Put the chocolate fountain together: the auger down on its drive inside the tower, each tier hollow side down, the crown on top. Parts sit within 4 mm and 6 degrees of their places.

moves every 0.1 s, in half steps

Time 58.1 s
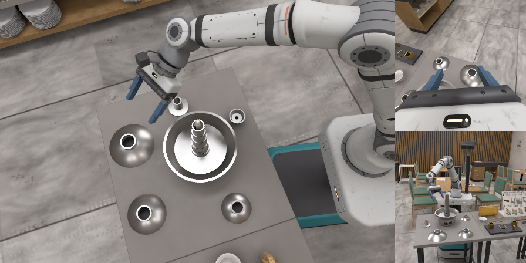C571 R453676319445565448432500573084e567602322

R450608506499496502500
R456608504
R462610503499498502500
R464612502499498502500
R466614504499498502500
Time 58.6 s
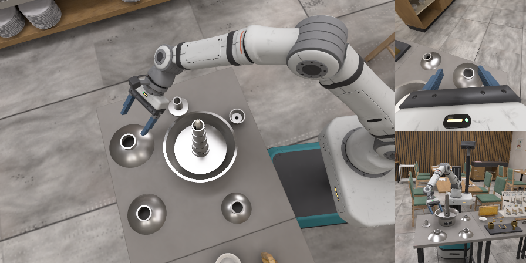C571 R441703320445563446430500571084e550619327

R468612503
R470608503499498502500
R474592502
R482570502
R490538500
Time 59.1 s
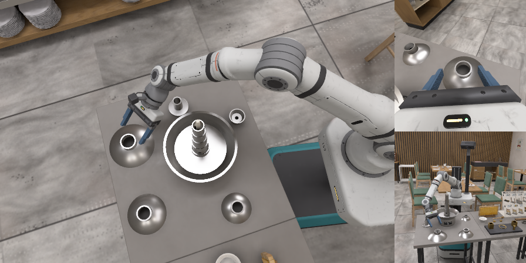C571 R434728320446562444428500570084e539638330

R496514501
hold
hold
hold
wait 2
R494510493
